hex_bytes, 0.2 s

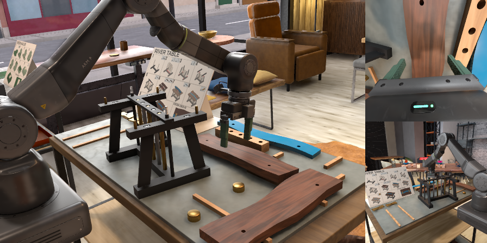R 128 457 1040, -11 99 -9, 70 14 70, 104. Base. Camera 532, -3 35 94, 100 8 0

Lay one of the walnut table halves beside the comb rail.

80080582F8008008000D0800800800
